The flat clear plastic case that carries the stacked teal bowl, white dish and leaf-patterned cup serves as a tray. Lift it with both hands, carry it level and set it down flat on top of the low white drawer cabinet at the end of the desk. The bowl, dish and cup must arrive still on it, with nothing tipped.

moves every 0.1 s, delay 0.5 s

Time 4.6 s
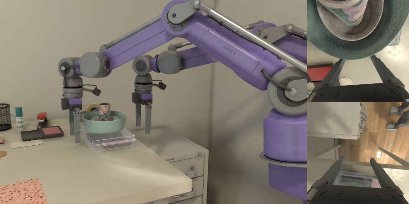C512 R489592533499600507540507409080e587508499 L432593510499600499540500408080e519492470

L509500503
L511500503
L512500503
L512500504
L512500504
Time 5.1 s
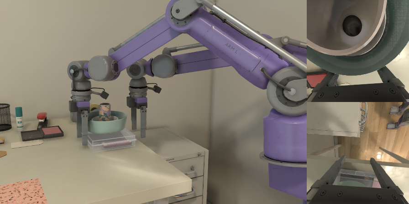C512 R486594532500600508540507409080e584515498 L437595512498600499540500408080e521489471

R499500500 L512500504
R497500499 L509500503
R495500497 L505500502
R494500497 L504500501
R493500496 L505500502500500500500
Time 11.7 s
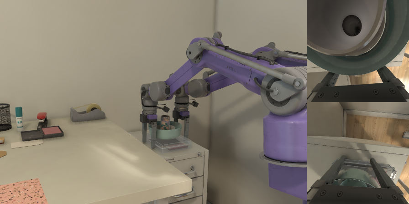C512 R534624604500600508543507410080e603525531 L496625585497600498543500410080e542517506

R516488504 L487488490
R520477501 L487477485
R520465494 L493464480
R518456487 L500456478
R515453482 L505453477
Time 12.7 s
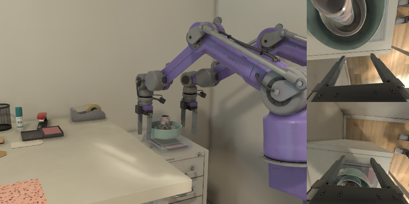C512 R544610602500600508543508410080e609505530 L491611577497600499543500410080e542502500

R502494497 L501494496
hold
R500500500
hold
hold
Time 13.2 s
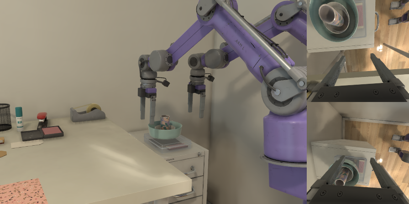C512 R550591593500600508543508410080e616486522 L494592566497600499543500410080e547484490

hold
hold
hold
hold
hold
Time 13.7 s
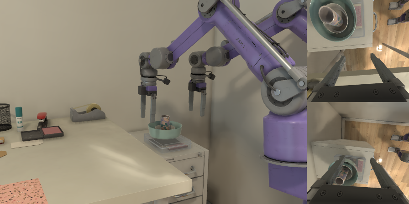C512 R550589592500600508543507410080e617484521 L494590565497600498543500410080e547482489

hold
hold
hold
hold
hold
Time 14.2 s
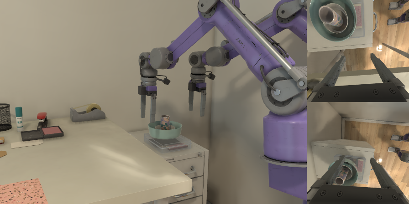C512 R550589592500600508543507410080e617484521 L494590565497600498543500410080e547482489

done
